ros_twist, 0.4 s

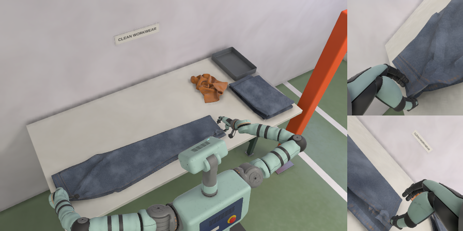R 466 -417 113, 31 2 -95, 95 5 31, 48, tips 13 9 105, 18 70 105, 4 69 105. L 541 554 30, 0 0 -100, -100 0 0, 37, tips 12 -15 104, 18 -64 105, 3 -64 105. Base. Camera -381 490 1554, 55 -36 -75, -52 -85 3

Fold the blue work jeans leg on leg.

right_twist: {linear: {x: 0.000, y: 0.000, z: 0.000}, angular: {x: 0.00, y: 0.00, z: 0.00}}
right_gripper: {position: 0.048}
right_thumb: {thumb_x: 0.000, thumb_y: 0.000, thumb_z: 0.000}
right_index: {index_x: 0.000, index_y: 0.000, index_z: 0.000}
right_middle: {middle_x: 0.000, middle_y: 0.000, middle_z: 0.000}
left_twist: {linear: {x: -0.027, y: 0.014, z: 0.052}, angular: {x: -0.01, y: 0.02, z: -0.01}}
left_gripper: {position: 0.043}
left_thumb: {thumb_x: 0.000, thumb_y: 0.007, thumb_z: 0.000}
left_index: {index_x: 0.000, index_y: -0.007, index_z: 0.000}
left_middle: {middle_x: 0.000, middle_y: -0.007, middle_z: 0.000}
cmd_vel: {linear: {x: 0.000, y: 0.000}, angular: {z: 0.000}}
